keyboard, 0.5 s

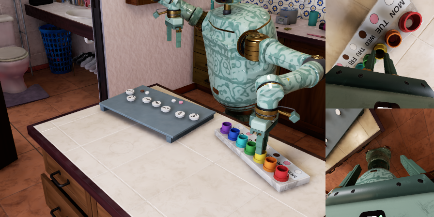R 49 477 1692, 0 100 0, -34 0 94, 110. L 314 631 976, 0 100 0, -60 0 -80, 24. Base. Camera 701, 0 44 90, 100 1 0

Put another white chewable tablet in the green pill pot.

L> a15 r19 w24
